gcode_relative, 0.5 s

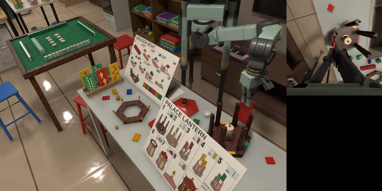R 699 271 231, 0 1 -100, 69 -72 -1, 3. Base. Camera 1467 178 891, -68 -35 -65, -36 92 -11

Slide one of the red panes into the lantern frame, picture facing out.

G91 G1 X0.2 Y-0.1 Z-56.7 A0.0 B0.0 C0.0 S0.2
